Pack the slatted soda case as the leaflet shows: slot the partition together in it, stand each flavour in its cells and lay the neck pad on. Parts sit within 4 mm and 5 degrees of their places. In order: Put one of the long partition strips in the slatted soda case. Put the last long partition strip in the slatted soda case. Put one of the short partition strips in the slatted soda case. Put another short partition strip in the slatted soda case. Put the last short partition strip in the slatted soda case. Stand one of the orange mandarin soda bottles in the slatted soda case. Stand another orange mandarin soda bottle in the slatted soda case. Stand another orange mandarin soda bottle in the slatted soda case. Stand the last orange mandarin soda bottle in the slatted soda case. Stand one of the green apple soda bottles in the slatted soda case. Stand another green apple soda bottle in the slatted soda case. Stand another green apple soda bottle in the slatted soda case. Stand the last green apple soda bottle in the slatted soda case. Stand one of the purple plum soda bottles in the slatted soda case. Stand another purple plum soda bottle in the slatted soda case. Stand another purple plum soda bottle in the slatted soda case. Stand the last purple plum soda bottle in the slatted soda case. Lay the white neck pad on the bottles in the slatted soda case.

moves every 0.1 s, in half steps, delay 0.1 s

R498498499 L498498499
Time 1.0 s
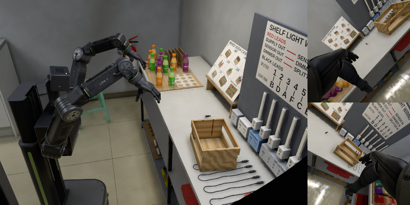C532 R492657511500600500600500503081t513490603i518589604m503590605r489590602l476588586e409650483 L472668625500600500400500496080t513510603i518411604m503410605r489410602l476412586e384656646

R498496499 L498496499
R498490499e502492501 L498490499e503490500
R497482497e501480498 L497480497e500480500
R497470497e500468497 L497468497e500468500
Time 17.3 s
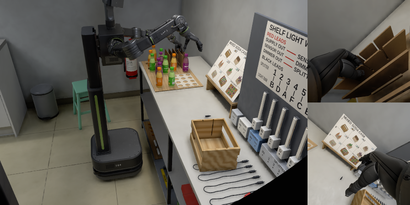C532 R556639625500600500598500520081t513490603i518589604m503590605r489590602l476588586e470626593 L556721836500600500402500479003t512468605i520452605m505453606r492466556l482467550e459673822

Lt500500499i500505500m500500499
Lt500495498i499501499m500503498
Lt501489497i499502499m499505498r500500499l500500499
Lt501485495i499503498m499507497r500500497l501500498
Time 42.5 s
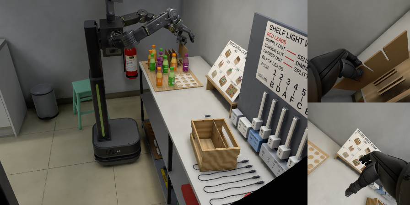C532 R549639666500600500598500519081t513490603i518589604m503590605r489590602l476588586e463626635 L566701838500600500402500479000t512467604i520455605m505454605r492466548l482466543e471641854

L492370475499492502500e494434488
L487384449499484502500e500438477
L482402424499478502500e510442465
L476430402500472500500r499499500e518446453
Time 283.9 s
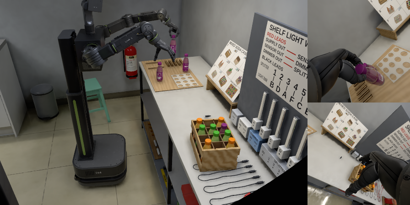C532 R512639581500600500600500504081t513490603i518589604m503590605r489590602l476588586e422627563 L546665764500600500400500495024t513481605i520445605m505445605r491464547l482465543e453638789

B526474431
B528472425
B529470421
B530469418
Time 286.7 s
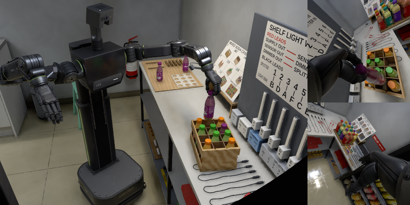C532 R406639456500600500564500423081t513490603i518589604m503590605r489590602l476588586e338627517 L572665540500600500436500577024t513482605i520445605m505445606r491464547l482465543e536638629

L507504511
L515512517
L521522525
L523528526
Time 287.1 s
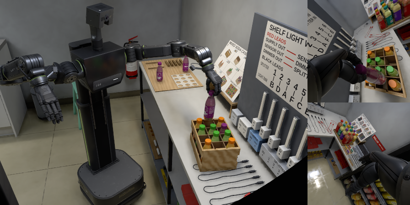C532 R406639456500600500564500423081t513490603i518589604m503590605r489590602l476588586e338627517 L575667542500600500436500577024t513482605i520445605m505445606r491464547l482465543e537639631

L517528521
L508524512
L502516507
L499514502
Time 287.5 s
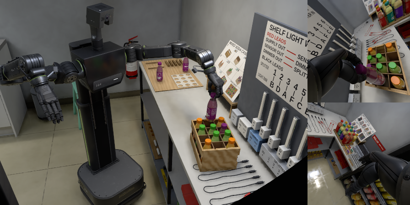C532 R406639456500600500564500423081t513490603i518589604m503590605r489590602l476588586e338627517 L577672544500600500436500577024t513482605i520445605m505445606r491464547l482465543e538642633

L499518502
L499524502
L499532504
L499536504
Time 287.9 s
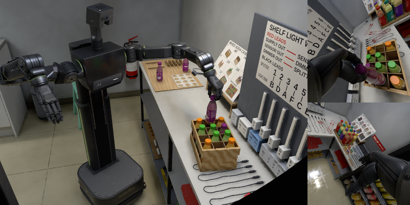C532 R406639456500600500564500423081t513490603i518589604m503590605r489590602l476588586e338627517 L577676544500600500436500577024t513482605i520445605m505445606r491464547l482465543e538644633

L497536503
L497528503
L497516503
hold
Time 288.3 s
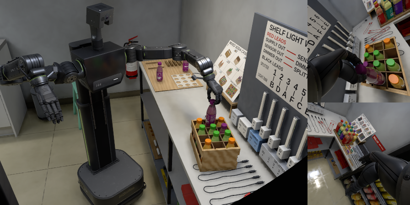C532 R406639456500600500564500423081t513490603i518589604m503590605r489590602l476588586e338627517 L577682544500600500436500577024t513482605i520445605m505445606r491464547l482465543e538646634

hold
L499498502
hold
hold
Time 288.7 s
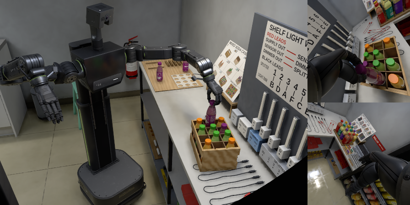C532 R406639456500600500564500423081t513490603i518589604m503590605r489590602l476588586e338627517 L577682544500600500436500577024t513482605i520445605m505445606r491464547l482465543e538646634

hold
L497524503
L497552503
L499584504e501528498
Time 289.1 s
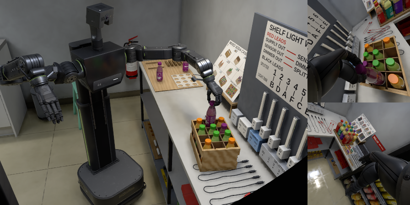C532 R406639456500600500564500423081t513490603i518589604m503590605r489590602l476588586e338627517 L577686544500600500436500577024t513482605i520445605m505445606r491464547l482465543e538648634

L500598503
L500602503
L497594503
L497578503
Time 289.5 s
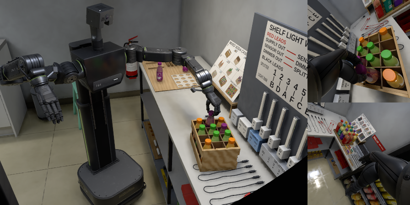C532 R406639456500600500564500423081t513490603i518589604m503590605r489590602l476588586e338627517 L577703544500600500436500577024t513482605i520445605m505445606r491464547l482465542e538654634

L497558503
L497532503
L497514503
hold
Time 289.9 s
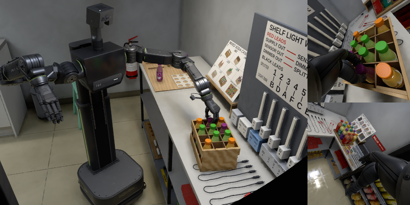C532 R406639456500600500564500423081t513490603i518589604m503590605r489590602l476588586e338627517 L577711544500600500436500577024t512482605i520445605m505445605r491464547l482465542e538657634

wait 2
Lt502490498i499505499m500506498
Lt501496499i500502499m500502499
L499500502t500501500i500499500m500499500
Lt500501500i500498500m500498500
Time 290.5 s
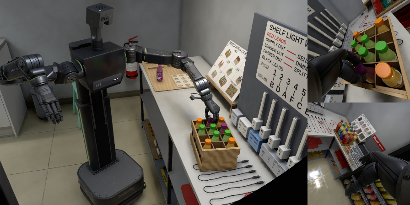C532 R406639456500600500564500423081t513490603i518589604m503590605r489590602l476588586e338627517 L577711544500600500436500577026t512483604i520445605m505444605r491464547l482465542e538657634

Lt500501500i500498500m500498500
Lt500502500i500497500m500497500
Lt500505500i500493500m500493500r500501501l500501501
Lt500510500i500488500m500488500r500502503
Lt500508500i500488500m500489500r500501505l501502504
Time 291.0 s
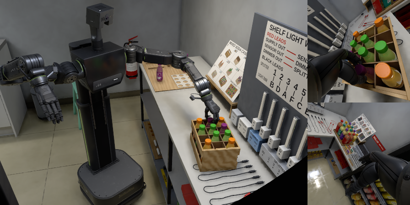C532 R406639456500600500564500423081t513490603i518589604m503590605r489590602l476588586e338627517 L577711544500600500436500577038t512488605i520437605m505437605r491465548l481465543e538658634

Lt500504500l500501503
Lr500500502l501501505
Lr500499503
Ll501501503
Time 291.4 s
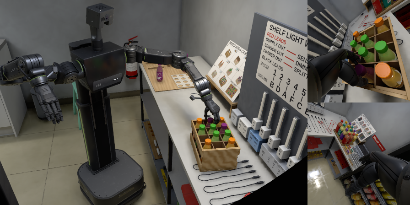C532 R406639456500600500564500423081t513490603i518589604m503590605r489590602l476588586e338627517 L577711544500600500436500577050t512492605i520429605m505430605r491466552l482467548e538657634

L500496503r500500502
L499490504r500500501l500500501
L496470515500498500500
L492450529500494500500r500500501
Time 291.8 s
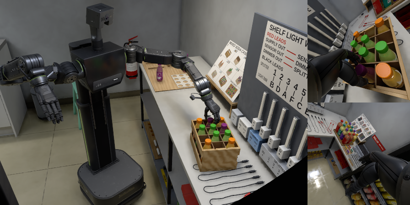C532 R406639456500600500564500423081t513490603i518589604m503590605r489590602l476588586e338627517 L577709545500600500436500576050t512492605i520429605m505430605r491465554l482467550e538657634

L484442561500486500500e506468559
L479448591500478500500
L473464614500472500500r500501501
L469480624502470501500
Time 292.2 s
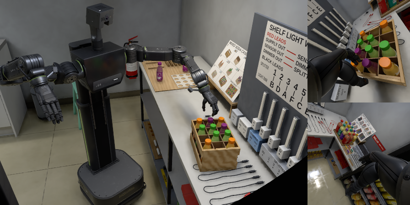C532 R406639456500600500564500423081t513490603i518589604m503590605r489590602l476588586e338627517 L574701557501600500428501569050t512492605i520429605m505430605r491466555l482467550e539652648

L468492626502470501500
L468498623502470501500
L472500608502474501500
L478498588500478503500
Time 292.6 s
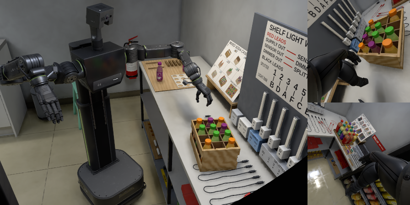C532 R406639456500600500564500423081t513490603i518589604m503590605r489590602l476588586e338627517 L569700578501600500417501555050t512492605i520429605m505430605r491466556l482467550e536652666

L486498556
hold
L497500510502498501500
hold
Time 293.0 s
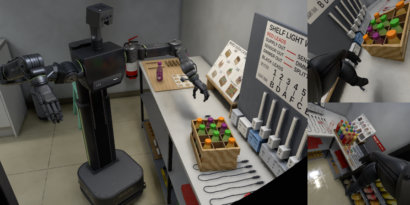C532 R406639456500600500564500423081t513490603i518589604m503590605r489590602l476588586e338627517 L567700585500600500414500550050t512492605i520429605m505430605r491466556l482467550e534652672

hold
hold
B500501504
B500503512
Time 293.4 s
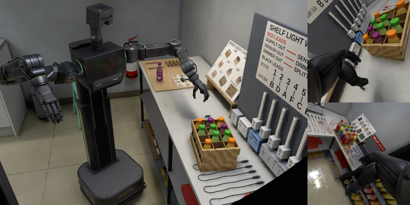C532 R406639456500600500564500423081t513490603i518589604m503590605r489590602l476588586e339627517 L567700585499600500413500550050t512492605i520429605m505430605r491466556l482467550e533652673

B500505522
B500507532
B500510541
B499512548
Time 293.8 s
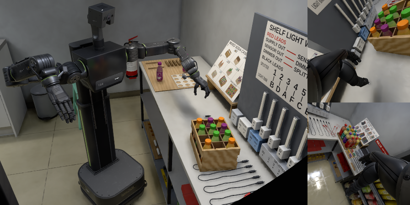C532 R423639458500600500570500429081t513490603i518589604m503590605r489590602l476588586e350627513 L572700601500600500409500542050t512492605i520429605m505430605r491466556l482467550e531652685

B499513556
B499514563
B499516569
B499518574
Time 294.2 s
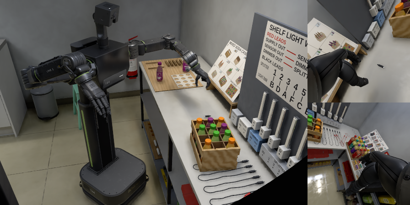C532 R456639468500600500582500443081t513490603i518589604m503590605r489590602l476588586e375627508 L577700634500600500403500525050t512492605i520429605m505430605r491466556l482467550e522652710

B499519578
B499519582
B499519584
B498520585
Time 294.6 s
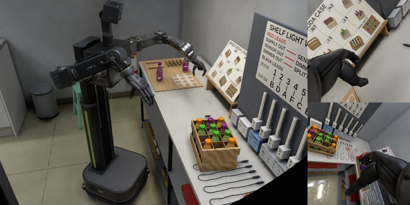C532 R497639489500600500593500463081t513490603i518589604m503590605r489590602l476588586e408627509 L576700679499600500400499502050t512492605i520429605m505430605r491466556l482467550e504652739

B498520585
B498520584
B499519582
B499518579
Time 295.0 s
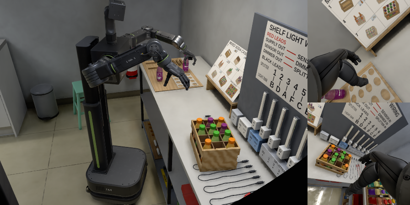C532 R533639520500600500599500487081t513490603i518589604m503590605r489590602l476588586e442627518 L563700724500600500403499478050t512492605i520429605m505430605r491466556l482467550e479652765

B499517575
B499516569
B499515563
B499514557
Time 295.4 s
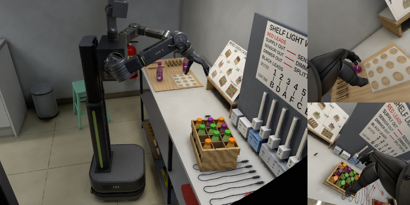C532 R556639552500600500600500508081t513490603i518589604m503590605r489590602l476588586e467627531 L544700758500600499409499458050t512492605i520429605m505430605r491466556l482467550e453652780

B500512550
B500509541
B500507532
B500506523
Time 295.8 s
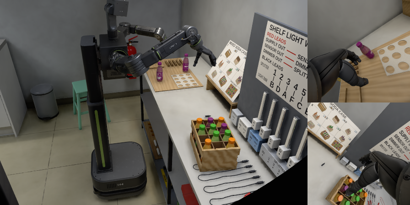C532 R567639574500600500598500520081t513490603i518589604m503590605r489590602l476588586e482627542 L529700776500600499415499447050t512492605i520429605m505430605r491466556l482467550e436652787

B500504514
hold
hold
hold
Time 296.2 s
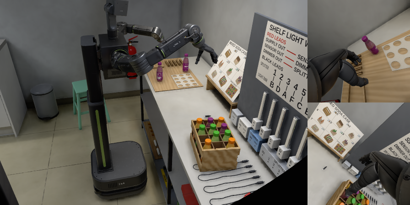C532 R569639578500600500597500522081t513490603i518589604m503590605r489590602l476588586e484627545 L526700780500600499416499445050t512492605i520429605m505430605r491466556l482467550e433652789

hold
hold
hold
L526498503
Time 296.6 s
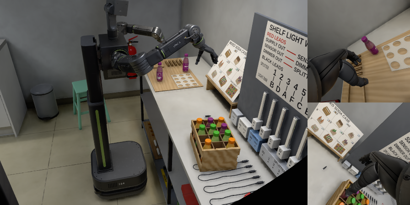C532 R569639578500600500597500522081t513490603i518589604m503590605r489590602l476588586e484627545 L526700779500600499416499445050t512492605i520429605m505430605r491466556l482467550e433652789

L556498507
L588498509500502500500
L604500511
L614498512501502498500
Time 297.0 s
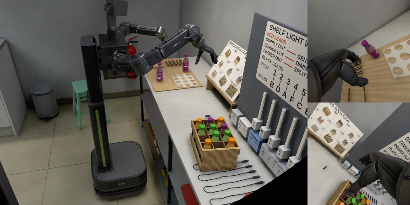C532 R569639578500600500597500522081t513490603i518589604m503590605r489590602l476588586e484627545 L538700781499600499416499446050t512492605i520429605m505430605r491466556l482467550e445653787

L615498513501502498500
L615496513e608498456
L611496512503502497500
L596496511
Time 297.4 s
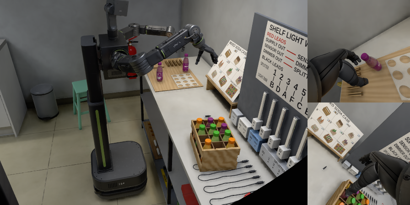C532 R569639578500600500597500522081t513490603i518589604m503590605r489590602l476588586e484627545 L558700783499600499415498447050t512492605i520429605m505430605r491466556l482467550e463653780

L578496509503502497500
L547498505
hold
L503498503
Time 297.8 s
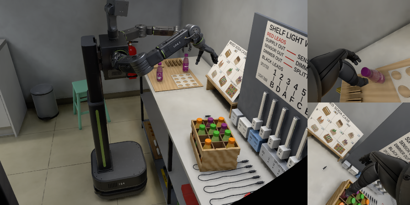C532 R569639578500600500597500522081t513490603i518589604m503590605r489590602l476588586e484627545 L569700784499600500415499448050t512492605i520429605m505430605r491466556l482467550e473653773

hold
hold
hold
L501524508t500497500i500503500m500503500
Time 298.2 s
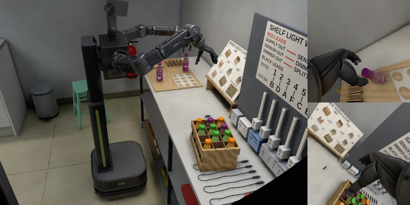C532 R569639578500600500597500522081t513490603i518589604m503590605r489590602l476588586e484627545 L569699785500600500415500448050t512492605i520429605m505430605r491466556l482467550e473653773

L502546517498500499500t500495500i500505500m500505500
L502562517i500505500m500505500
L498558512t500496500i500505500m500505500
L496540505t500496500i500505500m500505500
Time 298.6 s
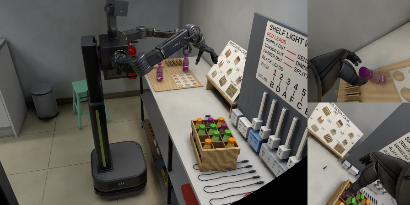C532 R569639578500600500597500522081t513490603i518589604m503590605r489590602l476588586e484627545 L570708787500600499415500448040t512487605i520434605m505435605r491466556l482467550e474658772

Lt500496500i500505500m500505500
Lt500496500i500505500m500505500
Lt500496500i500505500m500505500
Lt500495500i500505500m500505500
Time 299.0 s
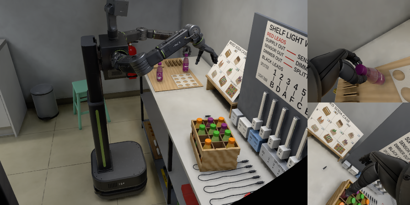C532 R569639578500600500597500522081t513490603i518589604m503590605r489590602l476588586e484627545 L570711787500600499415500448030t512484605i520441605m505441605r491466556l482467550e474659772

Lt501500500i500505500m500505500
Lt500501500i500505500m500505500
Li499500500m500506500
Li500498500m500506500
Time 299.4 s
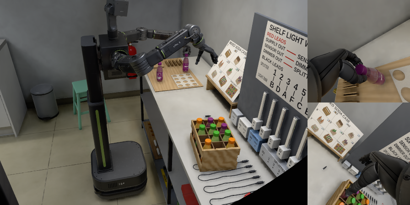C532 R569639578500600500597500522081t513490603i518589604m503590605r489590602l476588586e484627545 L570711787500600499415500448026t512484605i520445605m505446606r491466556l482467550e474659772

Lt500494499i499502499m500501499
Lt501488498i500506499m500503498r500500498l500500499
Lm500502498l501500498
Lt501492498i500504499r500500497
L498496499t501490498i499504499m500505498l501500498
L497480497t501489498i499505499r500500498l500500498
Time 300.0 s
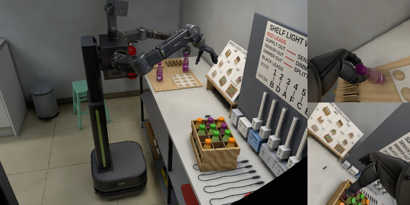C532 R569639578500600500597500522081t513490603i518589604m503590605r489590602l476588586e484627545 L570711787500600500415500448024t513483604i520445605m505446606r491466553l482467548e474659772

L498456493r500500498
L497422488501502498500r500500498l500500498e499460504
L496394476501506498500t501487497i499507498m500507497r500500498
L494382462500510500500t501486497r500500498l501499498
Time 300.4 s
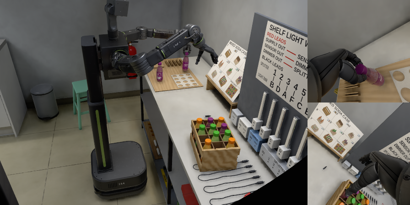C532 R569639578500600500597500522081t513490603i518589604m503590605r489590602l476588586e484627545 L570703786501600500415501448024t513482604i520445606m505446606r492467551l482467546e473654773

L496382448500512500500r500500498
L497392431499516502500m499507497r500499498l500499498
L497402418499520502500
L495414404500524500500
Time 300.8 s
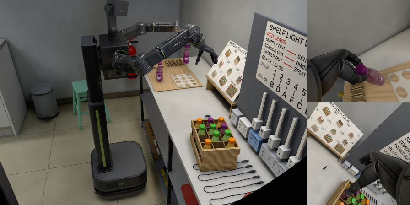C532 R569639578500600500597500522081t513490603i518589604m503590605r489590602l476588586e484627545 L569684777501600500411501455023t513482604i520445605m505447605r492466549l482466544e473646773

L496424394500526500500
L495436385500526500500r500499499l500499499e517470483
L496446381499528502500e520464478
L494458377499530502500e523460475
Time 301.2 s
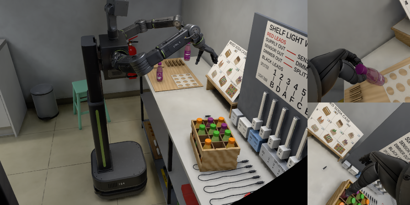C532 R569639578500600500597500522081t513490603i518589604m503590605r489590602l476588586e484627545 L569672759501600500405501468023t513482604i520445605m505447605r492465548l482465543e475641771

L495466375500530500500e525468472
L493474374500530500500e531478468
L495480375500530500500i498507498r500499499e533484465
L494486383499528502500e533492465
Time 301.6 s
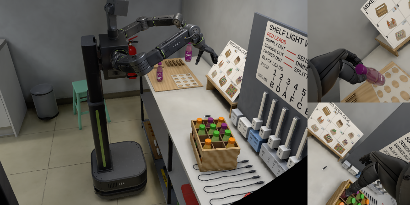C532 R569639578500600500597500522081t513490603i518589604m503590605r489590602l476588586e484627545 L569666737501600501401501485023t513482604i520445605m505447605r492465547l482465543e479636767

L495490391499526502500e532492464
L495492411498522499500e527494470
L494494434498516499500
L496494463
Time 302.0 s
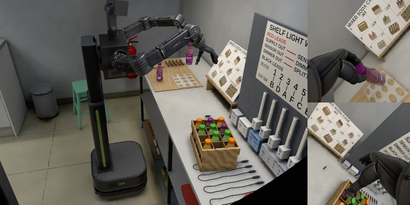C532 R569639578500600500597500522081t513490603i518589604m503590605r489590602l476588586e484627545 L568665719500600501400500500023t513482604i519445605m505447605r492464547l482465542e483635761

L496496486500504500500
hold
L496498502
hold
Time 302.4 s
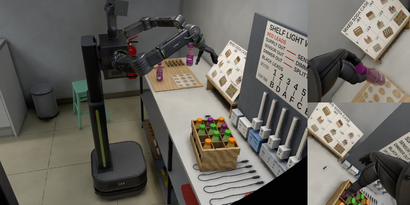C532 R569639578500600500597500522081t513490603i518589604m503590605r489590602l476588586e484627545 L568665716500600501400500503023t513482604i519445605m505447605r492464547l482465542e484635761

hold
B500496494
B501489484
B502481473
